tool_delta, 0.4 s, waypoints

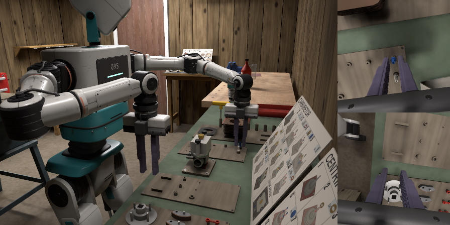R -69 385 732, 0 100 0, 93 0 -36, 29. L 287 453 1068, 0 100 0, 93 0 -36, 20. Base. Camera 480, -1 28 96, 100 3 0

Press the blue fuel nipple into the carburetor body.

R500500500 L500500500500500500480 B500500500
